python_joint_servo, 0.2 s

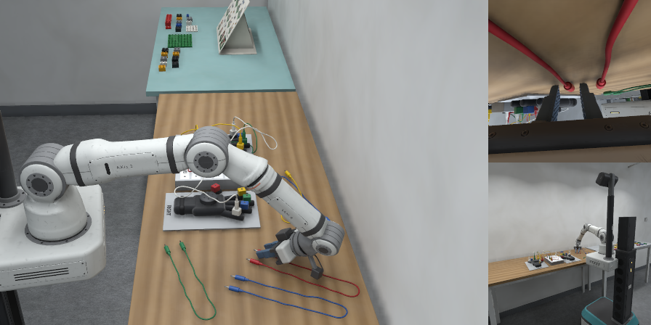R joints 18 73 61 25 97 22, 593 -72 17, -55 61 -57, -75 -66 0, 28. Torso joints 503. Base. Camera 247 -1302 1051, 19 84 -51, 98 -22 1
arm.servo_j([0.308, 1.273, 1.061, 0.435, 1.685, 0.382])
arm.gripper.move(0.028)
torso.move(0.503)
base.move(0.000, 0.000, 0.000)

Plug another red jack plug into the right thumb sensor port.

arm.servo_j([0.308, 1.279, 1.056, 0.435, 1.684, 0.382])
arm.gripper.move(0.000)
